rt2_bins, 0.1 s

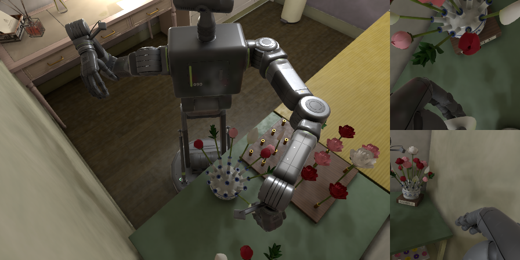R 95 -377 419, 26 44 -86, 96 -10 25, 96, tips 15 -12 123, 21 106 124, 4 106 125, -13 107 122, -28 104 102. L 558 109 276, -54 -14 -83, -77 -33 55, 5, tips 16 -34 124, 24 -53 125, 7 -55 125, -10 -43 56, -22 -42 51. Base. Camera 773 -75 1092, -55 1 -83, 6 100 -3

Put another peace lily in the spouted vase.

0 128 128 128 128 128 128 0 128 128 128 128 128 128 128 128 128 128 128 128 128 128 128 127 128 127 128 127 128 255 128 128 128 128 128 128 128 128 128 128 128 128 128 128 128 128 128 128
